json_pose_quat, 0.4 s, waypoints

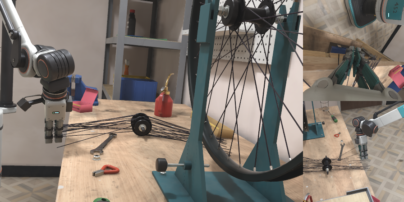R 568 -28 -4, -35 33 -88, -73 49 48, 5. Camera 1303 -673 275, -52 84 -15, 84 54 10
{"arm": {"position": [0.568, -0.028, -0.004], "rotation": [0.085, 0.446, -0.859, -0.235], "gripper": 0.005}}

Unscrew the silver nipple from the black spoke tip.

{"arm": {"rotation": [0.052, 0.440, -0.882, -0.161], "gripper": 0.000}}
